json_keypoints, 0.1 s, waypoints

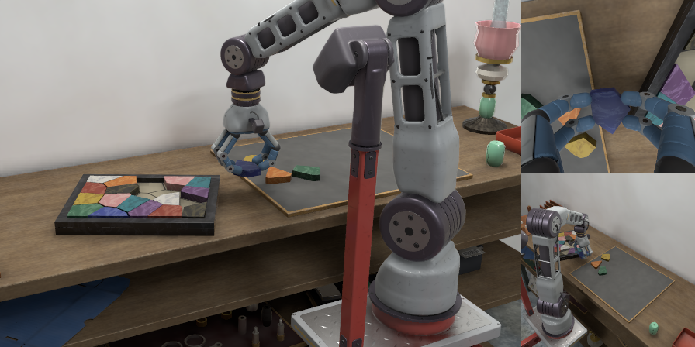R 668 193 59, 0 -1 -100, 10 100 -1, 36, tips 18 -28 131, 18 24 131, -18 27 131, -18 -27 131. Camera -587 785 620, 83 -41 -38, -44 -90 1
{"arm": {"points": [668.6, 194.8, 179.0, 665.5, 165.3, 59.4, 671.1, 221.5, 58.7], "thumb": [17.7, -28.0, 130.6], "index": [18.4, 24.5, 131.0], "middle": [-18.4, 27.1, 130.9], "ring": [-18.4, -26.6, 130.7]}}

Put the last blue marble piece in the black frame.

{"arm": {"points": [678.1, 240.2, 179.0, 680.8, 219.0, 59.1, 675.1, 260.2, 58.9], "thumb": [18.0, -18.5, 127.0], "index": [18.4, 8.5, 122.6], "middle": [-18.4, 10.7, 124.3], "ring": [-18.4, -12.2, 124.9]}}
